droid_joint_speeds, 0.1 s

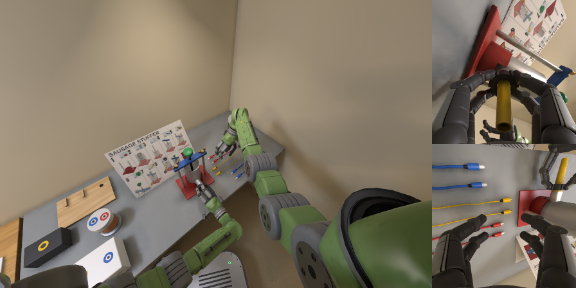R joints 4 38 27 30 151 132 14, 620 -160 141, -15 32 -93, -42 83 36, 59, tips 18 -38 147, 18 37 147, -18 38 147, -18 -38 147. L joints -63 1 19 43 55 108 110, 465 -4 76, 90 44 0, -20 42 88, 25, tips 19 20 146, 18 -21 146, -18 -21 145, -18 21 146. Torso joints 836. Base. Camera 111 -16 821, 65 -12 -75, -18 -98 0

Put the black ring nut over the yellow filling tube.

[0.00, 0.00, 0.00, 0.00, 0.00, 0.00, 0.00, 0.53, 0.000, 0.000, 0.000, 0.000, 0.000, 0.000, 0.000, 0.000, 0.000, 0.000, 0.000, 0.000, 0.03, 0.00, 0.00, 0.00, 0.00, -0.04, 0.01, 0.92, 0.000, 0.000, 0.000, 0.000, 0.000, 0.000, 0.000, 0.000, 0.000, 0.000, 0.000, 0.000, 0.000, 0.000, 0.000, 0.00]
